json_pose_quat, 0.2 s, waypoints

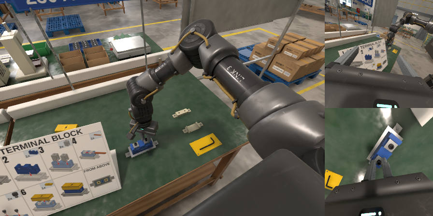R 505 -161 898, 0 0 -100, 70 71 0, 19. L 407 409 1172, 43 -90 -10, -90 -44 4, 110. Head -29 46. Camera 121 -38 1510, 61 -33 -72, -48 -88 0
{"right": {"position": [0.505, -0.161, 0.898], "rotation": [0.000, 0.378, 0.926, -0.001], "gripper": 0.019}, "left": {"position": [0.407, 0.409, 1.172], "rotation": [0.370, 0.635, -0.381, 0.561], "gripper": 0.110}, "head": [-0.500, 0.799]}

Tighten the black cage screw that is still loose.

{"right": {"rotation": [0.000, 0.380, 0.925, 0.000], "gripper": 0.000}, "left": {"position": [0.408, 0.409, 1.172], "rotation": [0.370, 0.635, -0.382, 0.560]}, "head": [-0.497, 0.798]}
